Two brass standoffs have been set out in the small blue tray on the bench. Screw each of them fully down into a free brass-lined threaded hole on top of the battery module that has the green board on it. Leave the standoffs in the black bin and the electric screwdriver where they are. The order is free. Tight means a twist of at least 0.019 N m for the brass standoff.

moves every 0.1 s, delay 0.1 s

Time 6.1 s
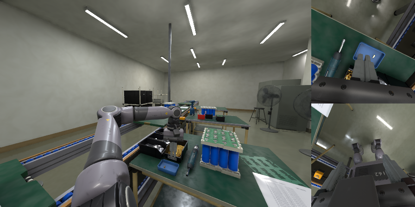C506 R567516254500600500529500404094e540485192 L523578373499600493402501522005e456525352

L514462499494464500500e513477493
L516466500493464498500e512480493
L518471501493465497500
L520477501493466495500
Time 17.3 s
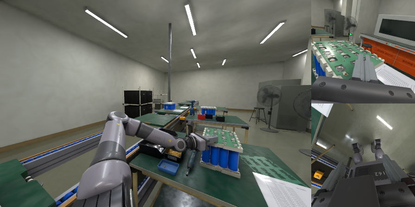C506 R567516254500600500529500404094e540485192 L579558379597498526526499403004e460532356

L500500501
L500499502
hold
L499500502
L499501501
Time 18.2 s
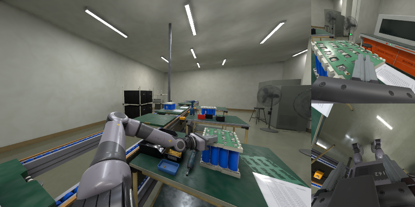C506 R567516254500600500529500404094e540485192 L579558380597498526526499403004e460532356

hold
L500500500
L500499500
L500498500
hold
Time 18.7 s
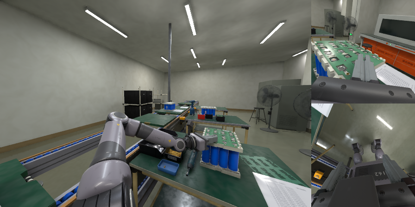C506 R567516254500600500529500404094e540485192 L579558380597498526526499403004e460532356

hold
hold
L500497500
L500493500
L498485499500500502500
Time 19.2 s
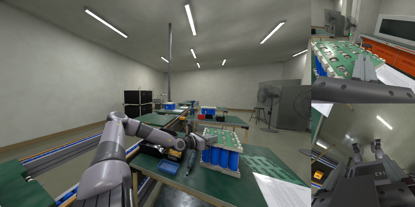C506 R567516254500600500529500404094e540485192 L579558380597498526526499403004e460532356

L495478499500500504500
L490474498498501508500
L486475498497501512500
L482482498497501516500
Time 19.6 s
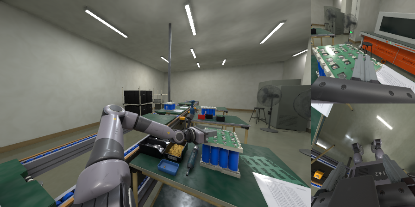C506 R567516254500600500529500404094e540485192 L577549380597504525525500403004e457523352

L480490498496501519500
L480496499495501521500
L482500499495502522500
L483502498495502522500
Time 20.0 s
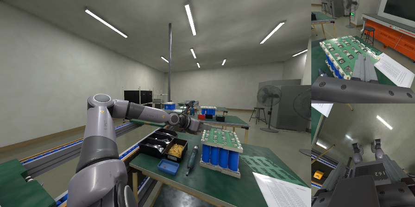C506 R567516254500600500529500404094e540485192 L568544379592531523524500403004e451513344

L483503498495503521500
L482503497496505520500
L482505497498509520500
L482505496500513519500
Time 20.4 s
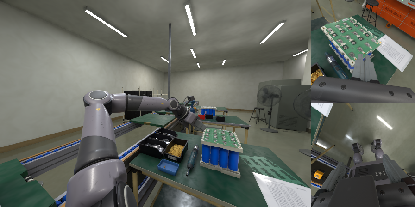C506 R567516254500600500529500404094e540485192 L561545378579560516519501402004e451510342

L483506496500517517500
L483506496501520516500
L482507496502521516500
L482507496502522516500
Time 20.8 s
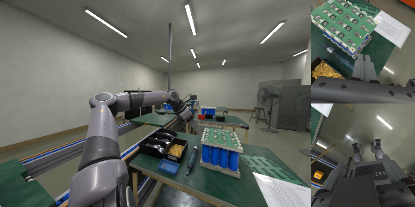C506 R567516254500600500529500404094e540485192 L553547376562578499494504400004e455513345

L482507496502523515500
L481508497503524514500
L479508497505525513500
L478510497506527511500
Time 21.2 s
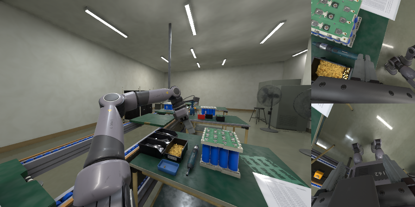C506 R567516254500600500529500404094e540485192 L545550375541590485460502408004e462513348

L477511498507529510500
L476514499507531508500
L477516499507533507500
L478520499507534506500
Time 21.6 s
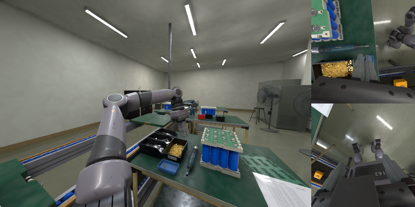C506 R567516254500600500529500404094e540485192 L535554374519596481425502434004e463514349

L480524499508535504500
L482530500507535502500
L485535501507536501500e488520506
L487539501507536501500e488519504
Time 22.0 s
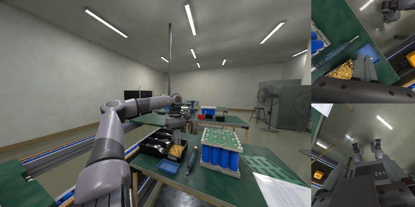C506 R567516254500600500529500404094e540485192 L526565374505599486402502480004e459521352

L488539500506536500500e487517502
L489540500505531500500
L491538501504525500500
L495535500503516500500
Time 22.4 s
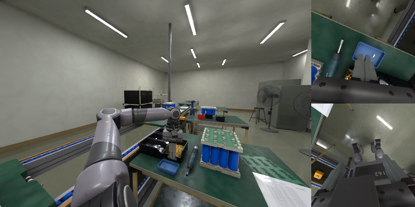C506 R567516254500600500529500404094e540485192 L522580374500600493403502526004e454528353

L497531500502509500500
L499525500501504500500
L499518500
L500512500
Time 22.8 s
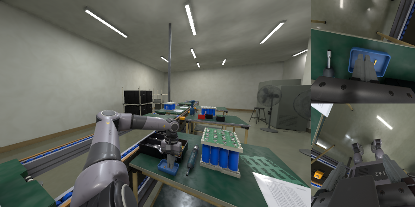C506 R567516254500600500529500404094e540485192 L520596374499600498411500546004e453530353

L500507500
L500504500
L500502500
L500501500
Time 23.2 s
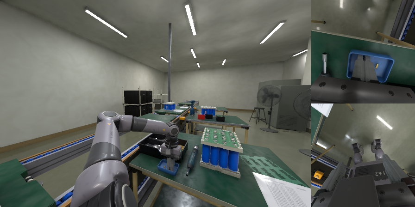C506 R567516254500600500529500404094e540485192 L520599374499600498411500546004e453531353

hold
hold
L500500500500500500512
hold
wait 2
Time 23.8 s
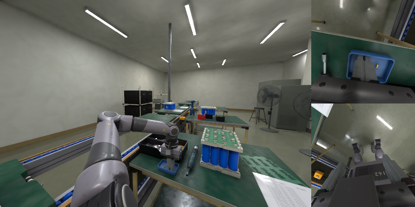C506 R567516254500600500529500404094e540485192 L520600374499600498411500546005e453531353

hold
hold
hold
hold
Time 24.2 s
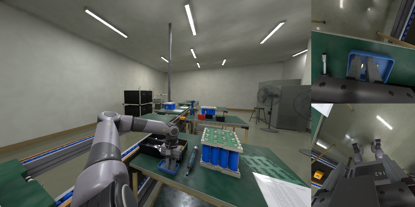C506 R567516254500600500529500404094e540485192 L520600374499600498411500546016e453531353

L500500501
L501500502
L501500503500499500500
L501500503
L501501502
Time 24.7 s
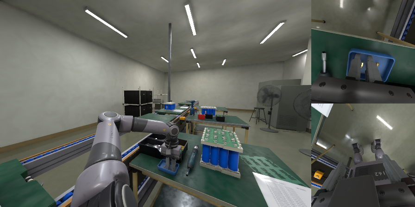C506 R567516254500600500529500404094e540485192 L520600375499600498411500545016e454531354

hold
hold
L500500500500500500484
hold
hold
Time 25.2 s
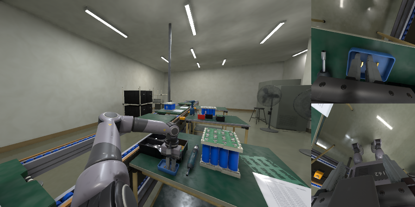C506 R567516254500600500529500404094e540485192 L520600375499600498411500545015e454532354

hold
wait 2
L500496500
L501491500
L501481500500498500500
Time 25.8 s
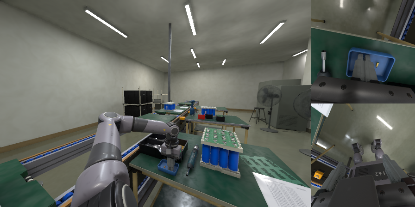C506 R567516254500600500529500404094e540485192 L520599375499600498411500545004e454532354

L502472500499495500500
L504464500498489500500
L506459500497483500500
L508457499495475500500
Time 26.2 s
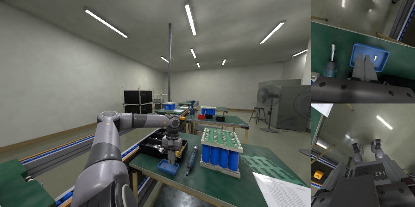C506 R567516254500600500529500404094e540485192 L521588375499600496407501538004e454530353

L510458499494468500500e512490501
L512460499494465500500e514481498
L514461499494464500500e514476495
L517465499493464498500e513477494
